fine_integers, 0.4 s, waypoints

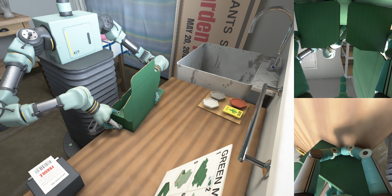R 489 -137 784, 38 45 -81, -91 33 -25, 6, tips 0 -10 144, 6 -1 141, -16 6 146. L 458 69 865, 13 -96 -26, 81 25 -52, 142, tips 0 95 138, 81 -49 139, -80 -46 141. Base. Camera 931 -494 1362, -49 63 -60, 79 61 0
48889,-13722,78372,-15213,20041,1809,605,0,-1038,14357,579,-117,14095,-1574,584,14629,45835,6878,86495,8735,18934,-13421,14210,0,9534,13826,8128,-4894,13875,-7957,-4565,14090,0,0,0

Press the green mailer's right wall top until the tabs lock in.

48853,-13651,76505,-15185,19831,1904,0,0,-183,13969,-490,-228,13550,482,-338,13448,45944,6837,86388,8748,18915,-13453,14210,0,9294,13963,7938,-4435,14079,-7954,-4550,14099,4,8,2
